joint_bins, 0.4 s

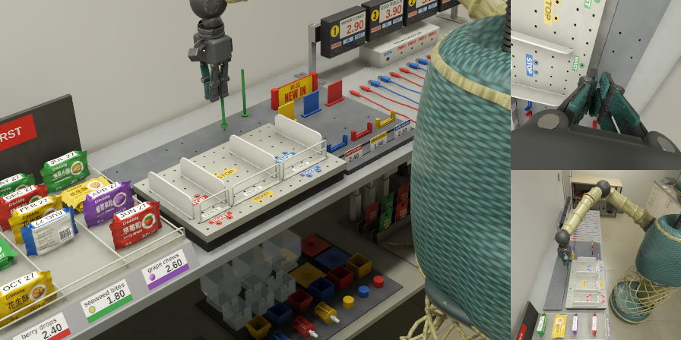R joints 120 13 55 87 -56 -68 -29, 784 62 135, -1 0 -100, 100 -4 -1, 7. Torso joints 612. Camera -571 1155 975, 64 -57 -52, -68 -73 -4

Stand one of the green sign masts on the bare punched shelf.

125 96 138 110 136 125 145 0 129
